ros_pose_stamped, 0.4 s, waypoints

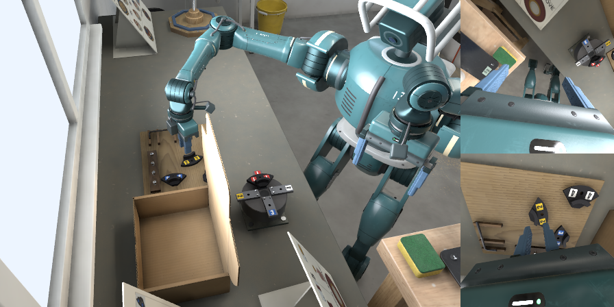R 467 -398 74, -1 1 -100, 27 96 0, 24. L 401 150 323, 0 0 -100, 0 -100 0, 110. Base. Camera 985 250 878, -52 -47 -71, -68 74 2
right_pose: {position: {x: 0.4666, y: -0.3976, z: 0.0741}, orientation: {x: -0.139, y: -0.990, z: -0.002, w: 0.003}}
right_gripper: {position: 0.0239}
left_pose: {position: {x: 0.4014, y: 0.1504, z: 0.3227}, orientation: {x: 1.000, y: 0.001, z: 0.001, w: 0.000}}
left_gripper: {position: 0.1100}
base: {forward: 0.0000, left: 0.0000, turn_left: 0.000}

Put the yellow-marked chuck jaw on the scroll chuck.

right_pose: {position: {x: 0.4547, y: -0.3962, z: 0.0331}, orientation: {x: -0.139, y: -0.990, z: -0.002, w: 0.003}}
left_pose: {position: {x: 0.4014, y: 0.1504, z: 0.3225}, orientation: {x: 1.000, y: 0.001, z: 0.001, w: 0.000}}
